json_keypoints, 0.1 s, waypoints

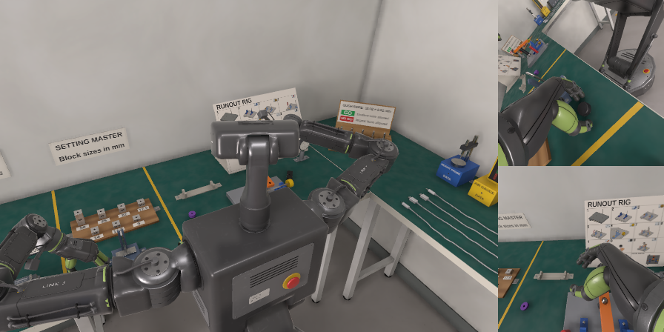R 500 -229 203, 17 62 -77, 96 -27 0, 45, tips 15 17 124, 24 76 126, 6 76 126, -10 40 66, -21 39 60. L 355 362 18, 0 0 -100, 26 97 0, 51, tips 15 -14 124, 23 -80 125, 7 -79 125, -10 -40 66, -21 -39 60. Base. Camera -451 290 882, 71 -41 -57, -48 -87 2
{"right": {"points": [479.6, -303.4, 295.1, 469.3, -220.6, 203.0, 531.6, -237.7, 203.3], "thumb": [15.2, 16.7, 124.3], "index": [23.8, 76.3, 125.7], "middle": [6.1, 76.3, 125.6], "ring": [-9.6, 40.0, 65.9], "little": [-21.1, 38.7, 59.9]}, "left": {"points": [354.3, 362.7, 137.8, 363.8, 396.4, 17.7, 345.8, 328.2, 17.9], "thumb": [15.0, -14.1, 124.2], "index": [23.4, -79.8, 125.1], "middle": [6.5, -79.4, 124.9], "ring": [-9.8, -39.9, 66.0], "little": [-21.5, -38.6, 59.7]}, "base": [0.0, 0.0, 0.000]}

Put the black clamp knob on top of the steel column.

{"right": {"points": [480.5, -304.4, 295.0, 468.9, -221.8, 202.8, 531.8, -238.2, 203.1], "thumb": [15.3, 16.6, 124.3], "index": [23.8, 76.1, 125.7], "middle": [6.0, 76.8, 125.2], "ring": [-9.7, 40.0, 65.8], "little": [-20.8, 38.6, 60.0]}, "left": {"points": [355.4, 361.9, 138.2, 364.1, 396.4, 18.3, 346.2, 328.5, 18.0], "thumb": [15.0, -16.5, 124.2], "index": [23.4, -77.4, 125.1], "middle": [6.5, -76.9, 124.9], "ring": [-9.9, -40.4, 65.7], "little": [-21.0, -39.1, 59.3]}, "base": [0.0, 0.3, 0.000]}
